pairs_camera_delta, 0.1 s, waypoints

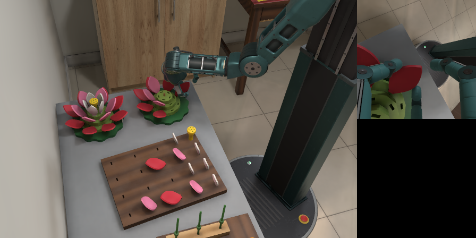R 33 -137 1464, 42 37 83, 73 41 -55, 55, tips 0 -36 153, 30 17 152, -32 19 153. Base. Camera 1057, 3 -68 -74

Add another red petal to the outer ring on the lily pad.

position x=-3 y=-3 z=-20 rotation rx=+0.3 ry=+0.0 rz=+0.2 grip=+7 thumb thumb_x=+0 thumb_y=-4 thumb_z=+0 index index_x=+4 index_y=+2 index_z=+0 middle middle_x=-4 middle_y=+2 middle_z=+0 | base forward=+0 left=+0 turn_left=+0.0
